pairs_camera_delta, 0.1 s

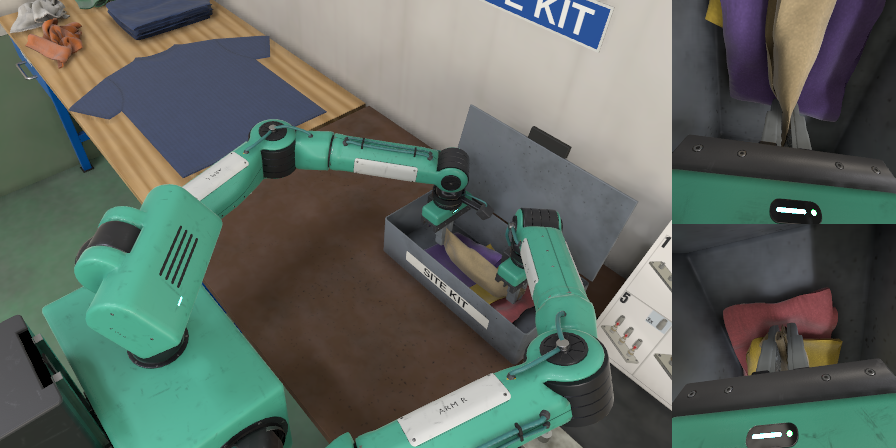R 379 150 1194, 4 69 72, -79 46 -40, 8. L 248 31 1309, 5 68 73, -78 48 -40, 7. Base. Camera 1012, -2 -70 -71

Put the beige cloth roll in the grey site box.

R: position x=-1 y=+4 z=+2 rotation rx=-0.3 ry=-0.1 rz=+0.1 grip=-3 | L: position x=-1 y=+4 z=+3 rotation rx=+0.1 ry=-0.2 rz=+0.3 grip=-2 | base forward=+0 left=+0 turn_left=+0.0
